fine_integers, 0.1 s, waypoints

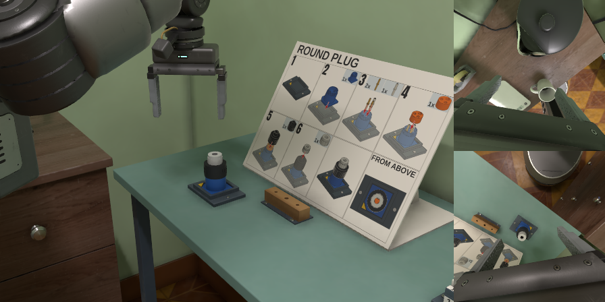R 489 -195 191, 0 0 -100, -28 96 0, 110. L 435 412 277, 0 0 -100, 0 -100 0, 110. Base. Camera -327 -656 502, 83 39 -39, 42 -91 -2
48941,-19518,19076,-4364,31093,-15,10983,43549,41154,27656,31414,0,-3,11000,0,0,0

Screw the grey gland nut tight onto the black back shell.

done
